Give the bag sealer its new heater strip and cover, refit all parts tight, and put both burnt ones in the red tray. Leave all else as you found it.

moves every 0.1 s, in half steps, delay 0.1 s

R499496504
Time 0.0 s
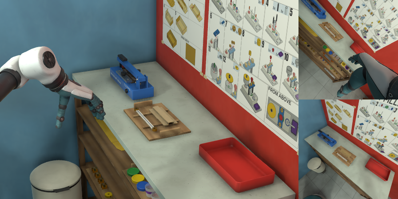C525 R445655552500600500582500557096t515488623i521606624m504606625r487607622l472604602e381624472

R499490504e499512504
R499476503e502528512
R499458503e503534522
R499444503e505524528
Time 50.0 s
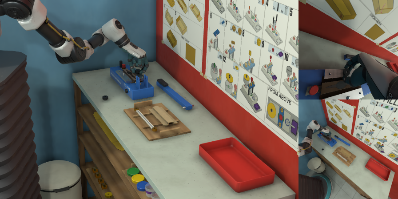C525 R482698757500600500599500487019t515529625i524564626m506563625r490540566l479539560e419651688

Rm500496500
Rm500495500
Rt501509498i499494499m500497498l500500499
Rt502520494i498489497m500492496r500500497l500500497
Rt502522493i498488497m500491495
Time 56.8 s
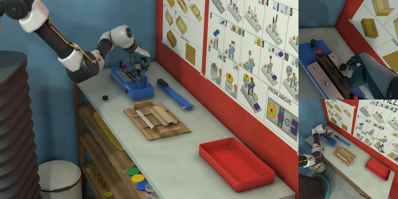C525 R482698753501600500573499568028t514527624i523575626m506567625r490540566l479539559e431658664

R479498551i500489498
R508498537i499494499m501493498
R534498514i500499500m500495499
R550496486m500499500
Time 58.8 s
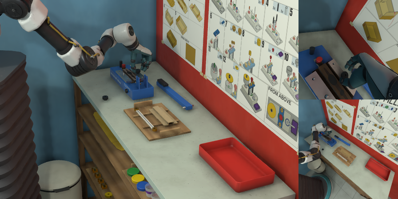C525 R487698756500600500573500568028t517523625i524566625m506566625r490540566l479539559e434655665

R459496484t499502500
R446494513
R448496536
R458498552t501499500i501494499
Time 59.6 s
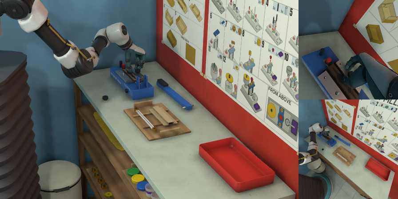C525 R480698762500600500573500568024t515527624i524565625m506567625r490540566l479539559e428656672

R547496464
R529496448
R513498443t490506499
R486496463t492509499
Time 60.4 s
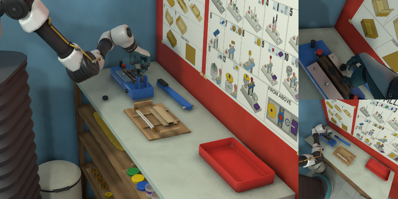C525 R482697753501600500573499568028t514527624i523575627m506566625r490540566l479539559e431658664

R478498549i500489498
R507498534m501494498
R533496512i500499500m500496499
R548496485i500502501m500499500
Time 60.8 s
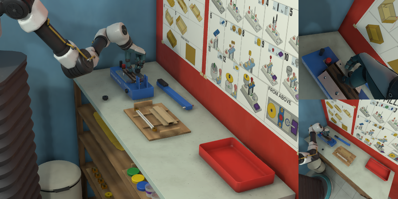C525 R480697762500600500573500568023t515527624i524565625m507567625r490540566l479539559e428656672

R547496464
R529496448i500501500
R518498446t491505499
R503496463t492508499
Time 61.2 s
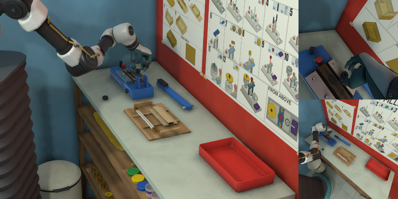C525 R487697755500600500573500568028t517523625i524567626m506566625r490540566l479539559e434655665

Rt498502500
Rt501500500
hold
hold
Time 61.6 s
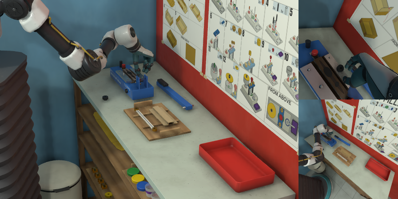C525 R487697752500600500573500568024t514527625i524567625m506566625r490540566l479539559e435656662

hold
R483498499
R465498503
R451498518
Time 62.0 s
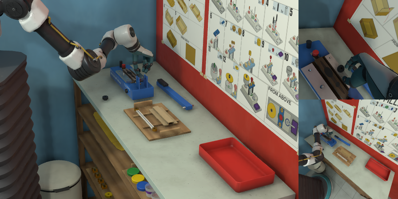C525 R486697752500600500573500568025t515527624i524567625m506566625r490540566l479539559e434657662

R452496534
R460498546i500494499
R477498547i499492499
R505500530m500494498
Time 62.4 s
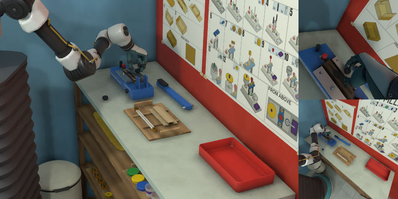C525 R479697758500600500573500568027t515527624i524567625m506571627r490540566l479539559e428658669

R530496509i500499500
R546496481i500501500m500500499
R546496462m500501500
R532496450
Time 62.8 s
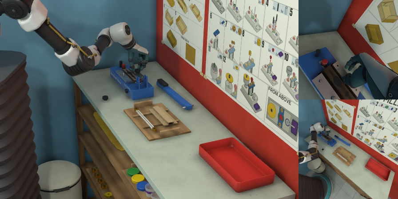C525 R484697760499600500573500569027t520524625i523566625m506566625r490540566l479539559e431655670

R515496449t493506499
R486496469502500499500t495507499
R465496490t499502500
R453496517
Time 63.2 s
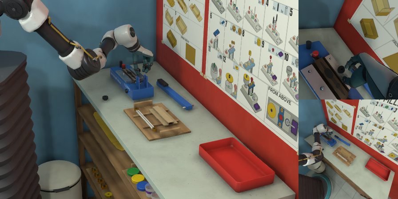C525 R486698752500600501573500568024t514528624i523566625m506567625r490540566l479539559e434657662

R453496536t501499500
R459496549i501496499
R479498545i500493499
R503496528m501495499
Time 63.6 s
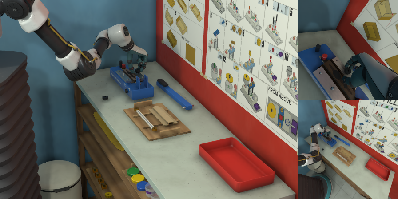C525 R479697759500600501573499568027t514527624i524567625m506571626r490540566l479539559e428658669

R530496507i500499500
R542496480i500501500m500499500
R544496460
R530496450
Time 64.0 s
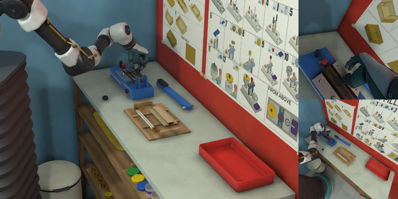C525 R483697760500600501573500568027t520524625i524566625m506567625r490540566l479539559e431656669

R518496452t494505499
R488498470t496505499
R465498490t499501500
R451496518t501500500
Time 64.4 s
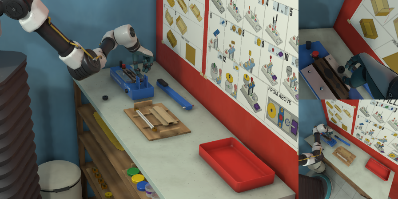C525 R486698752500600501573500568024t514527624i524567625m506567625r490540566l479539559e434657662

R453494536
R461496548i501495499
R478498543i500493499
R506498525i500498500m500495499
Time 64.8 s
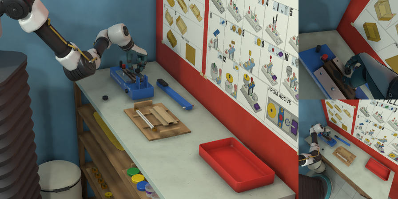C525 R479697759500600501573499568026t515527624i524567625m506570626r490540566l479539559e428658669

R529496505
R544496479i500501500
R545496462
R531496452t498502500m500501500
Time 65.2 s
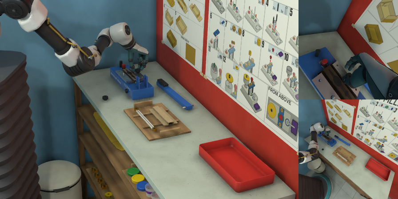C525 R484697759500600500573500568028t518523625i524566625m506566625r490540566l479539559e432656669

R513496456t497507499
R484498471
R466496492t500501500
R453496517
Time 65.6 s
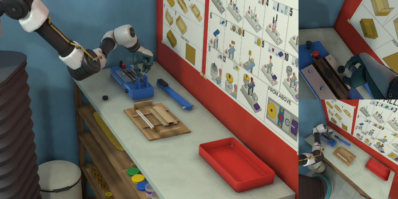C525 R486697752500600501573499568024t515527624i524567625m506567625r490540566l479539559e434657662

R453496536
R462498546
R480498542i499494499
R508498525i500498500m500495499
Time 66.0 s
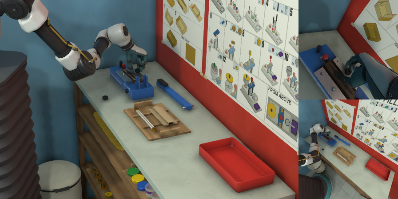C525 R479697759500600501573499568026t515527625i524567625m506570626r490540566l479539559e428658669

R529496505
R544496479i500501500m500499500
R542496461
R531496452
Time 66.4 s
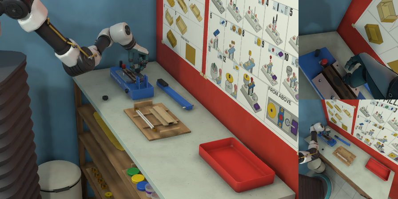C525 R484697760500600500573500568029t518523625i524566625m506566625r490540566l479539559e432656669

R516496457t496507499
R495498478
R482496502t500501500
R473494519
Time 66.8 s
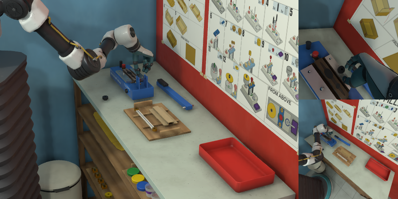C525 R487697753500600501573499568024t514528625i524567625m506566625r490540566l479539559e434656663

R474496523t501499500
R482498516
hold
hold
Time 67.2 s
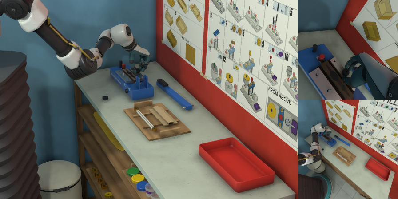C525 R483697757500600500573500568025t515527625i524567625m506566625r490540566l479539559e431657667

hold
Rt500506500i500495500m500495500
hold
Rt500506500i500495500m500495500
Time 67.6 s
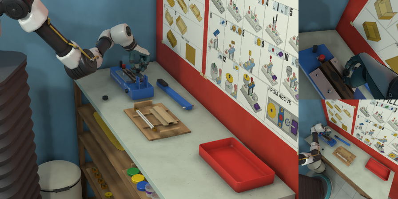C525 R483697757500600500573500568020t515529625i524565625m506564625r490540566l479539559e431657667

Rt500500499i500501500m500495500
R497496499t501505498i499498499m500499499
Rt501510497i499495498m500498498r500500498l500500499
Rt501509498i499495499r500500497l500500497
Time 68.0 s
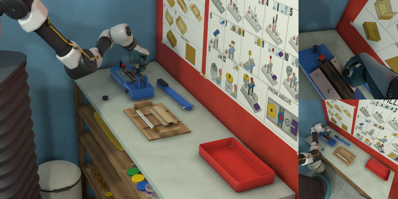C525 R483697757500600500573500568018t515530624i524564625m506562625r490540566l479539559e431657667

Rr500500497
Rr500500497l501500497
Rr500500497
hold
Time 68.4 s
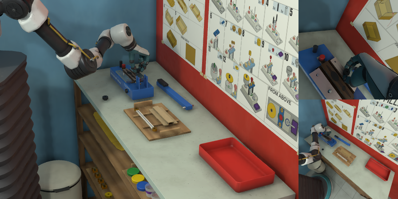C525 R483697757500600500573500568017t515530624i524564626m506562625r490540562l479539556e431657667

Rr500501498l500501498
hold
hold
Rr499501499l500501499
hold
R496496501
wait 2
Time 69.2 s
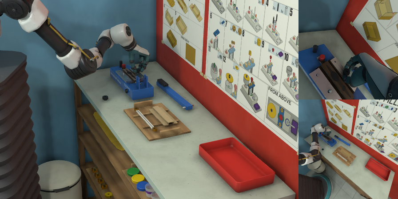C525 R483697757500600500573500568017t514530624i524564626m506562625r490541559l478541553e431657667

R497496499
R497490499
R497482499
R497476499
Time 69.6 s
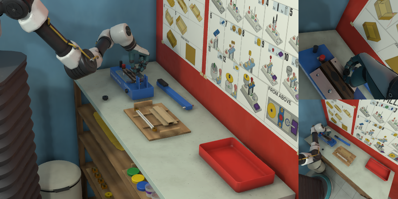C525 R483696757500600501573500568017t514530624i524564626m506562625r490541559l478541553e431657667

R497472499
R489476497500498500500
R470480499500494500500
R442488498500490500500
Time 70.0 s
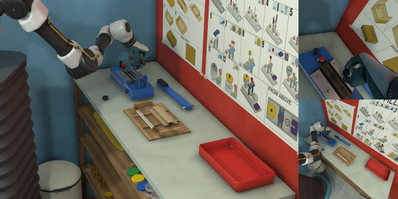C525 R481693757500600501572500569017t514530624i524564626m506562625r490541559l478541553e432657666

R415492498500486500500
R392496497500484500500
R379496497500482500500
R377498498500482500500
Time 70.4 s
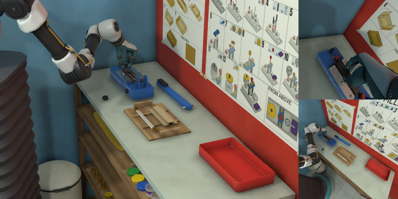C525 R463692757500600501565499576017t514530624i524564626m506562625r490541559l478541553e423663663

R379498497500482500500m500497499r500501499
R390500498500482500500t502508498i500495498
R406504497498484501500l500500499
R426516499498486501500
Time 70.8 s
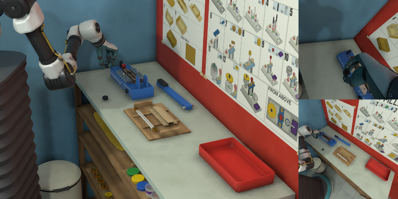C525 R443693757500600501556499583017t515530624i524564625m506562625r490542558l478541553e409668662

R445534499500488500500
R458556499500488500500t501509498r500500499
R468570500500486500500
R477568499500488500500r500501499
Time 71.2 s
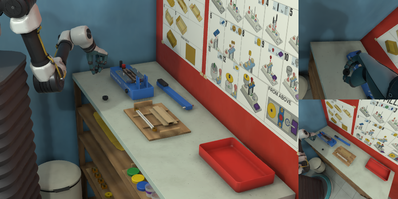C525 R434702757500600500549500587017t515531624i525564625m506562625r490542557l478541552e401670660

R485558499500492500500i499494499m500497499l500501499
R489542499500496500500
R494532500t501509498r500500499
R496522499
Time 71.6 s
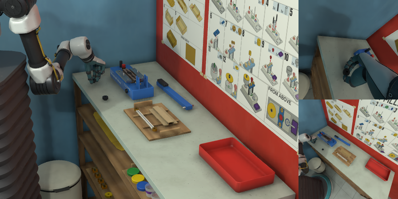C525 R432711757500600500546500589017t515531624i525564626m506562625r490543557l478542551e399671659

R497512499i498494498
hold
hold
hold
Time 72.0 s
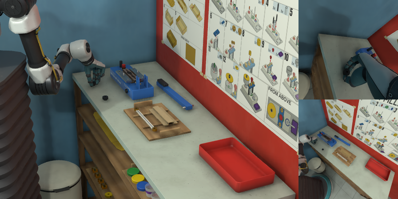C525 R432713757500600500546500589017t515531625i524564625m506562625r490543556l478542551e399671659

Rt501505499i500497499m500498499
Rt500501500i501500500m500500501
Rt500498500i500502500m500502500
Rt500496500i499504500m500504500
Rt500491500i499509500m500510500r500499502l500499501
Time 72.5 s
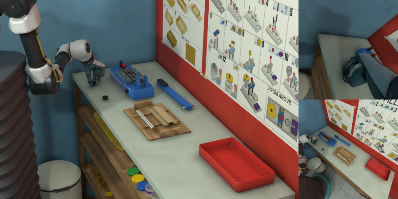C525 R432713757500600500546500589020t514529625i524566625m506563625r490543556l478542551e399671659

Ri500507500m500509500r500498504l500500503
Rt501495500i500503500r500499503l501499503
Rt501499500r500499506l501498506
Rr500499505
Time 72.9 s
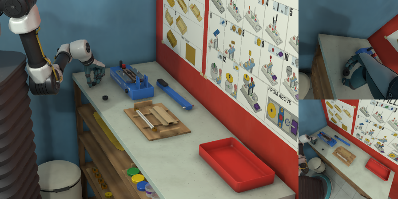C525 R432713757500600500546500589036t515521625i524573625m506572625r490541560l478541554e399671659

Rr500499505l500500503
Rr500500502l500500502
Rr500500501
Rr500500501
